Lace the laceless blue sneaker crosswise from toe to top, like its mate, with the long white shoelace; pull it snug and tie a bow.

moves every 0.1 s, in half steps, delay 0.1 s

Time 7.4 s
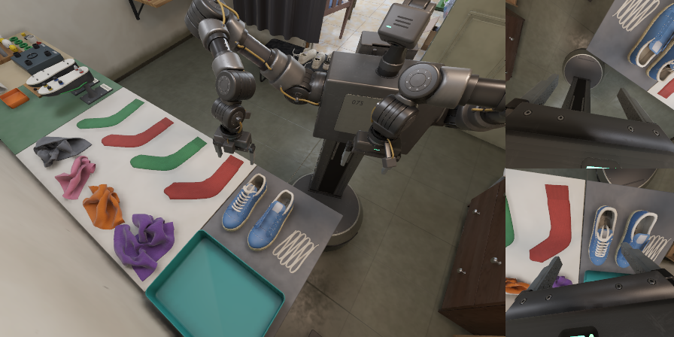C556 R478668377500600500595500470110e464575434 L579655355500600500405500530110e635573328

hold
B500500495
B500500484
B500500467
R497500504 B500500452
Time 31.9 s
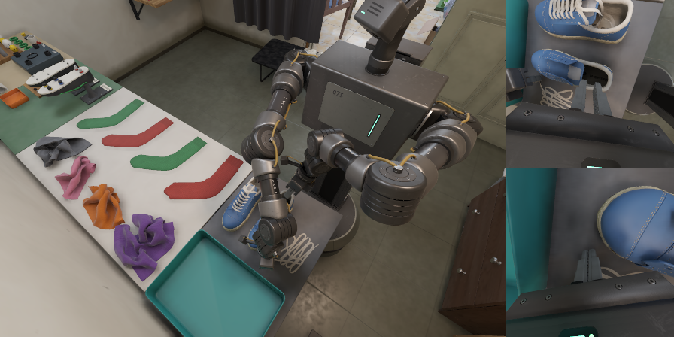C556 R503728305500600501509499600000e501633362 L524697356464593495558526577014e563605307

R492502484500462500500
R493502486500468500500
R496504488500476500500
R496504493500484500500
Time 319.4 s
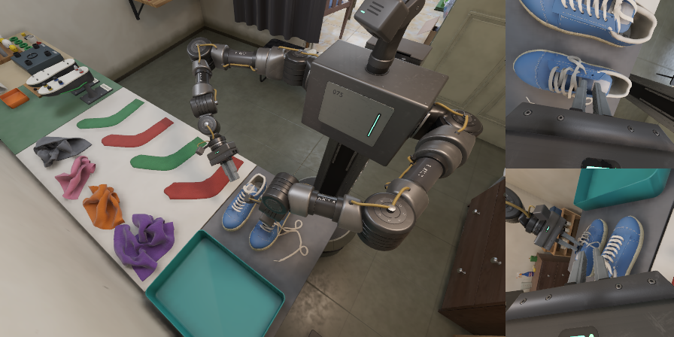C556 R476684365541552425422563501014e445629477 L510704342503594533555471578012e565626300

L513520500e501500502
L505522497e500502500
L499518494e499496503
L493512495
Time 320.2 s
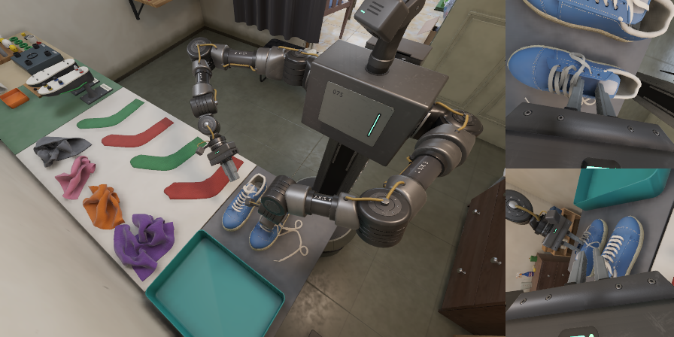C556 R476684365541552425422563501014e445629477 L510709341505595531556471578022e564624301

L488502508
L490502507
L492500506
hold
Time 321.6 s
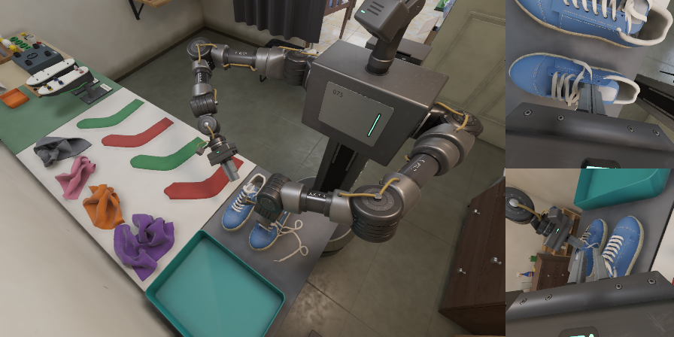C556 R476684365541552425422563502014e445629477 L508709342505595531556472578000e561624304

hold
L498500501
hold
hold
L499500498
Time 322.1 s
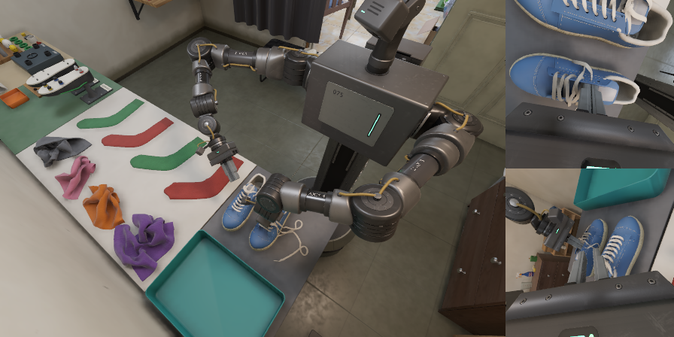C556 R476684365541552425422563502014e445629477 L507709342505595531556472578000e561624305

hold
hold
hold
L502500499
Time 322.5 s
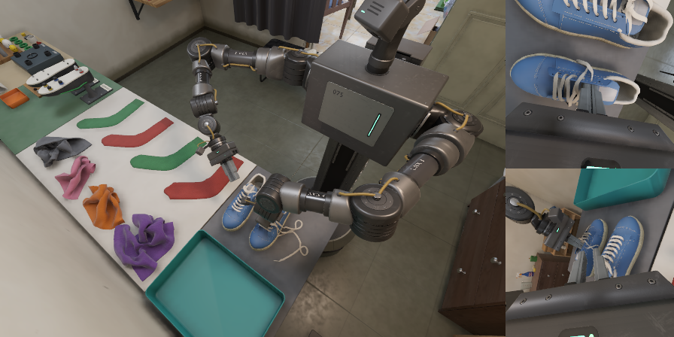C556 R476684365541552425422563501014e445629477 L507709342505595531556471578000e561624305

L504498496
L509496491
L514494488
L516490487
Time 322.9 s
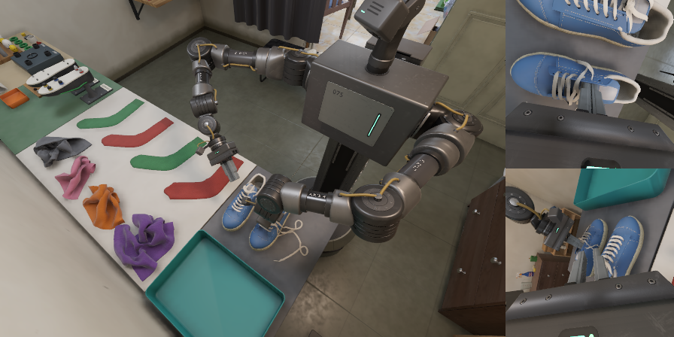C556 R476684365541552425422563501014e445629477 L508709341505595531556471578000e562624304

L516484487
R501500497503502501500 L516476492
R502502490506504499500 L519470502
R505504475513508498500 L523468520
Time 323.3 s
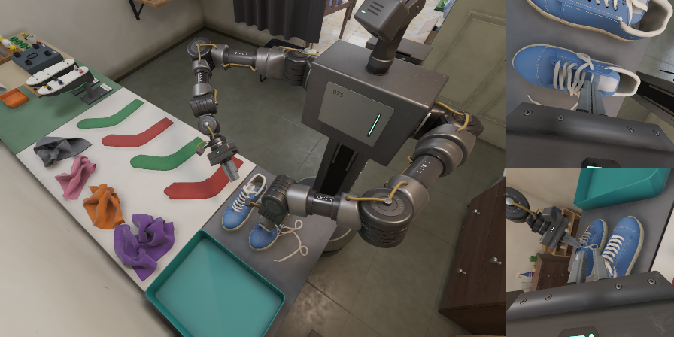C556 R476684365540553425422563502014e445628477 L511706339505595531556472578000e565622301

R508506458521512496500 L530470532
R512510434533520495500 L535474547
R516516416541526493500e481456364 L539478556498500501500
R518518402547532492500e494444331 L540482558496500504500
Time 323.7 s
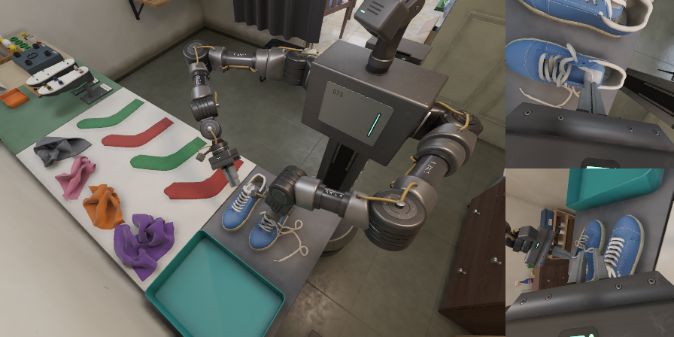C556 R477686357536561430425564516014e442626466 L516701345505595531556472578000e568620298

R519518399549532491500 L537486551492500511500e505488497
R523518399547532492500 L531490545486500516500
R530520404544530494500 L526494538481500521500
R543526411536524496500 L524500535477500525500
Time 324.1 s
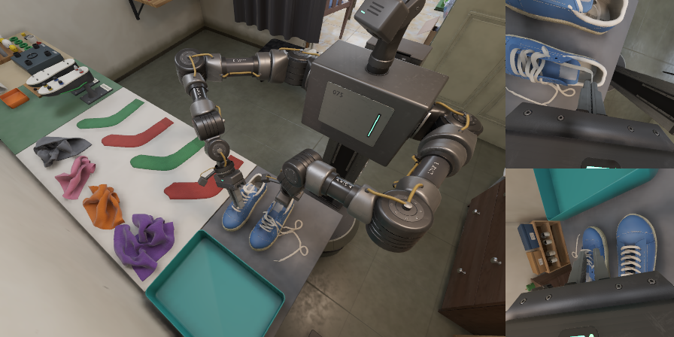C556 R481689338528579446435557550014e443616433 L523698355499597525557480579000e568618297

R555530419527518496500 L521500530476500528500
R574538429517510498500 L521500530476500528500e472464538
R585540437509506500500 L519500529476500528500e463448556
R594542442 L518500527478502527500e461448564
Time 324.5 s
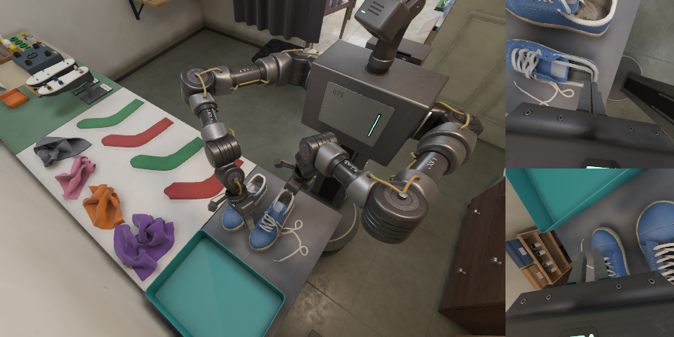C556 R491695321524588459444547569014e453615405 L528698361481598510559503581000e565614302

R593542445500502500500 L516498523480502523500
R587544450503504501500 L513498516486500516500
R572544457509510504500 L507500510492500511500e479472548
R555546466519516506500 L504502504496500504500e489480528
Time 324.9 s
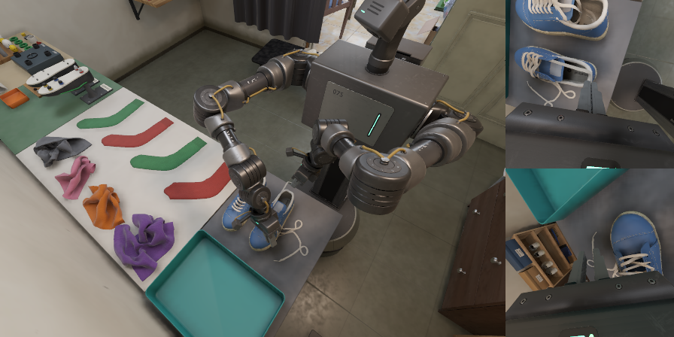C556 R509704311523589461446545571014e464620388 L531697366466594497557523579000e557606314

R538548474527522509500 L503500501e496488515
R519550484536530513500 Le499502503
R506550490541536515500 L500500500500500500500
R498544496538534514500 L500500500
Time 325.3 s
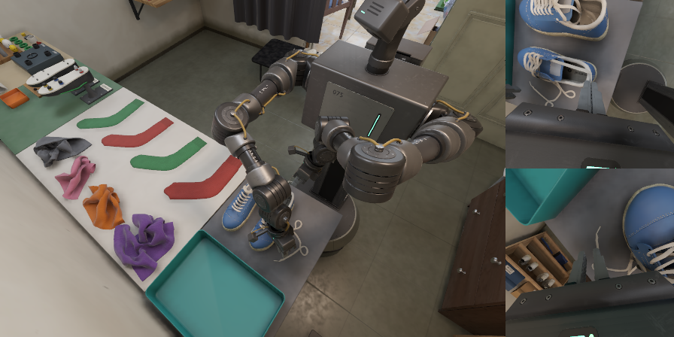C556 R517713305513596474454529584014e480624373 L531698366464593495556526578000e556603318

R497536499533530513500
R497528499525522510500
R499518498517514507500
R500508500511508504500
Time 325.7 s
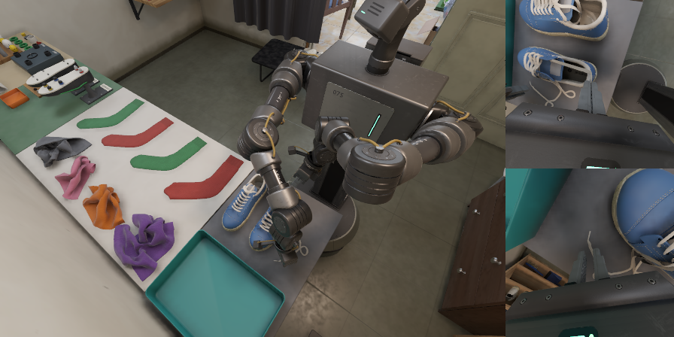C556 R517721305502600496472505596014e499628362 L531698366464593495556526578000e556603318

hold
R498500501
hold
hold
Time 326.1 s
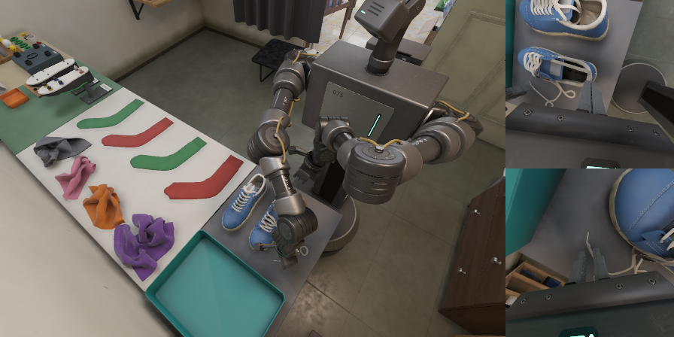C556 R517722305500600500475500597014e504630360 L531698366464593495556526578000e556603318

R499502498
R496504497
R495506498500502500500
R492508497
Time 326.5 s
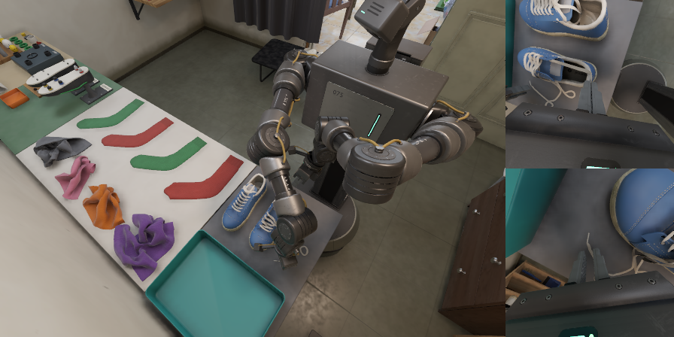C556 R517722304500600500475500597014e505630360 L531698366464593495556526578000e556603317

R492510497498504501500
R494514496
R496520497500502500500
R499524498
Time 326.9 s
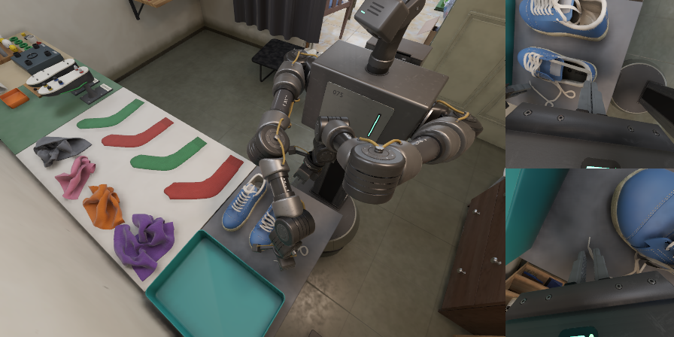C556 R515724304500600500477500597014e505632360 L531698366464593495556526578000e556603317

R500524500
R500520500
R500514500
R500510500500500500486
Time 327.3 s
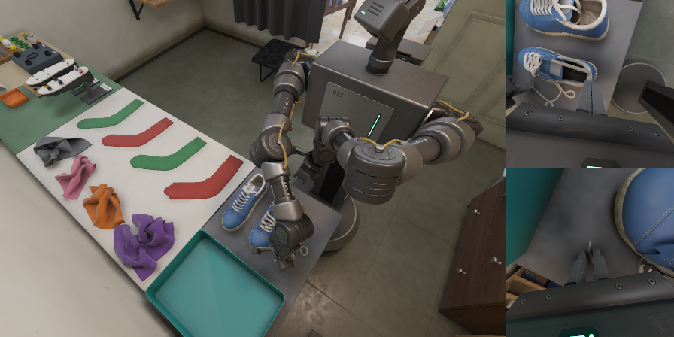C556 R515729304500600500477500597014e507635360 L531698366464593495556526578000e556603317

hold
hold
R498502501
hold
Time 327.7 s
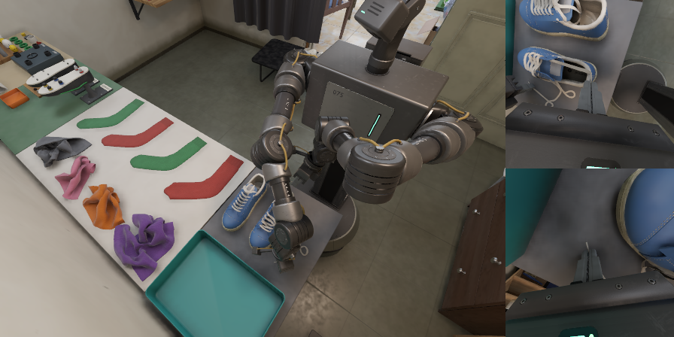C556 R515730303500600500477500597001e507636360 L531698366464593495556526578000e556603317

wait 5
R498494501
R500484500
R500468500
R503456501499502498500
R505440506499508494500
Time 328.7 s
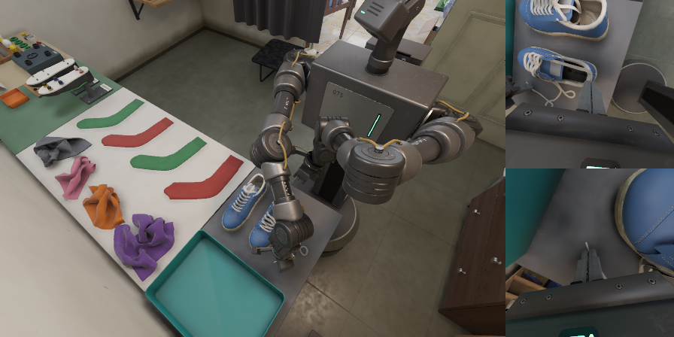C556 R515727304500600500477500597001e506634360 L531698366464593495557526578000e556603317

R509432513501514488500
R513424525502522481500e439452526
R515422535504528471500e420454538
R517416543503538465500
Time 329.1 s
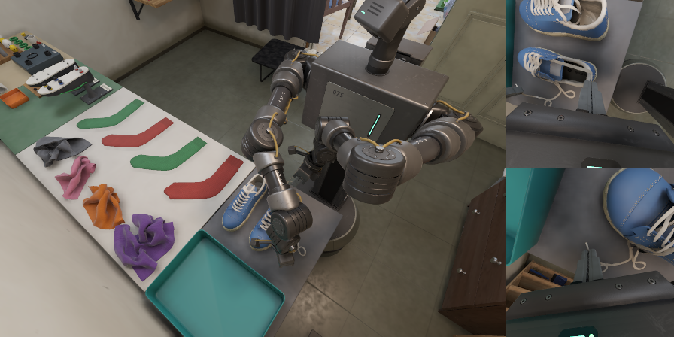C556 R517715306507600500486501599001e498626363 L531698366464593495557526578000e556603317

R518412549504544458500e394470566
R518416554504546458500e393486576
R517420556505548457500e396500583
R516428559509550460500e402522585
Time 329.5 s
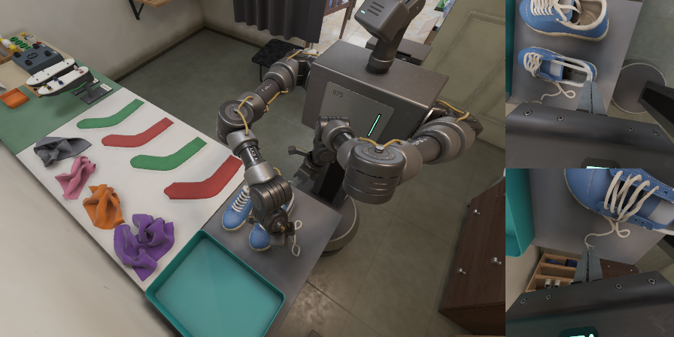C556 R520698315531595496513500599001e479620375 L531698366464593495556526578000e556603317

R514436560512550461500e417536584
R510454555515546463500e428540576
R505474551515542468500
R501498538514534475500
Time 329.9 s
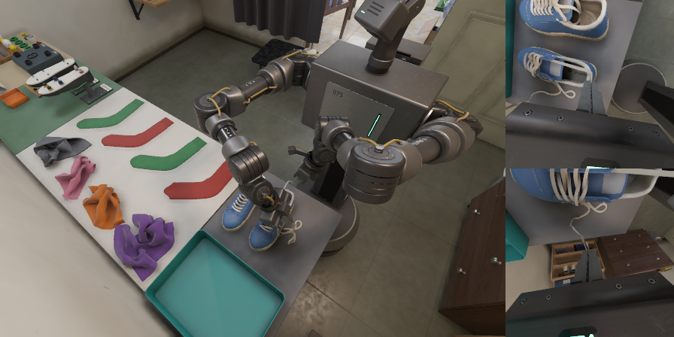C556 R522686326551585489542487590001e462625390 L531698366464593495556526578000e556603317

R499518525513524482500
R497534508511514490500
R497540499506506495500
R496536496504502498500
